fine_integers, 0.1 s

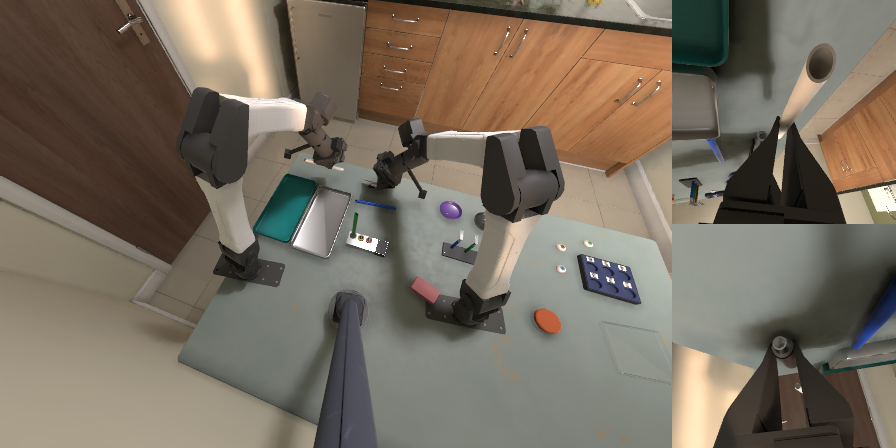R 430 -40 774, 8 64 -76, -99 14 1, 19. L 447 146 819, 24 -43 -87, 96 -1 27, 10. Camera -95 13 1388, 49 10 -87, 20 -98 0
43050,-4014,77435,-16734,19236,6202,1860,44661,14579,81855,19327,17920,-1696,955

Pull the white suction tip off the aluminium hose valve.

43057,-3990,77438,-16741,19235,6217,858,44633,14578,81890,19262,17980,-1712,0
